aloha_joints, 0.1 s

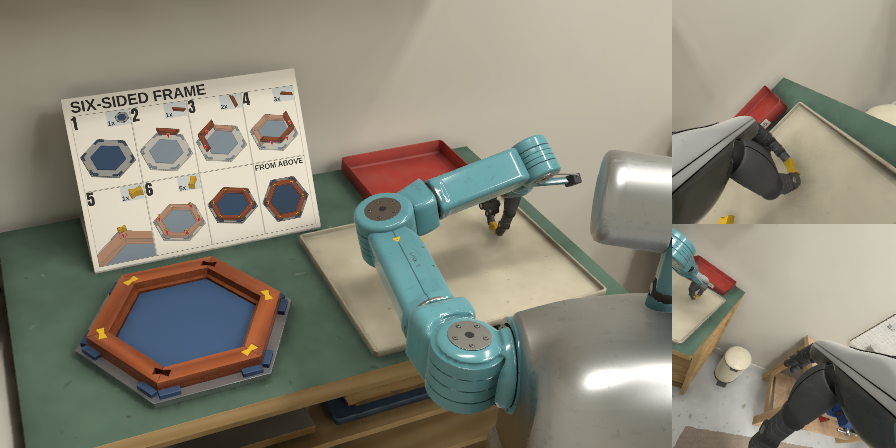R joints 166 68 -80 110 109 -115 47, 371 -333 300, 0 0 -100, 100 0 0, 96, tips 15 -12 123, 21 106 124, 4 106 125. L joints 107 20 -77 91 52 -100 82, 636 85 31, 0 0 -100, -95 -31 0, 8, tips 15 -31 124, 16 -65 125, 7 -44 69. Torso joints 144. Base. Camera -648 448 891, 83 -4 -56, -3 -100 3
[1.861, 0.343, -1.347, 1.588, 0.914, -1.738, 1.424, 0.09, 0.015, -0.031, 0.124, 0.016, -0.065, 0.125, 0.007, -0.044, 0.069, 2.895, 1.193, -1.400, 1.922, 1.909, -2.006, 0.815, 1.00, 0.015, -0.012, 0.123, 0.021, 0.106, 0.124, 0.004, 0.106, 0.125, 0.144, 0.000, 0.000, 0.000]

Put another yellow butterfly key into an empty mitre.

[1.906, 0.408, -1.337, 1.639, 0.963, -1.782, 1.451, 0.00, 0.016, -0.042, 0.121, 0.017, -0.054, 0.122, 0.007, -0.044, 0.066, 2.898, 1.190, -1.399, 1.918, 1.911, -2.009, 0.815, 1.00, 0.015, -0.012, 0.123, 0.021, 0.106, 0.124, 0.004, 0.106, 0.125, 0.143, 0.000, 0.000, 0.000]
